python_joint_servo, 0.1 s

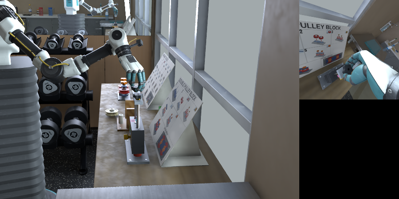R joints 37 36 79 -1 -97 56, 499 -577 272, 2 1 -100, 29 -96 0, 25, tips 15 27 124, 25 68 126, 6 65 124, -10 41 57, -22 41 51. Torso joints 447. Base. Camera 15 -1905 661, 36 88 -30, 93 -37 2
arm.servo_j([0.641, 0.631, 1.373, -0.020, -1.701, 0.971])
arm.gripper.move(0.025)
arm.move_thumb(0.015, 0.027, 0.124)
arm.move_index(0.025, 0.068, 0.126)
arm.move_middle(0.006, 0.065, 0.124)
arm.move_ring(-0.010, 0.041, 0.057)
arm.move_little(-0.022, 0.041, 0.051)
torso.move(0.447)
base.move(0.000, 0.000, 0.000)

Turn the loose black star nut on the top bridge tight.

arm.servo_j([0.849, 0.498, 1.057, -0.322, -1.841, 1.306])
arm.gripper.move(0.010)
arm.move_thumb(0.016, 0.037, 0.121)
arm.move_index(0.023, 0.058, 0.123)
arm.move_middle(0.006, 0.062, 0.123)
arm.move_ring(-0.010, 0.043, 0.056)
arm.move_little(-0.021, 0.041, 0.051)
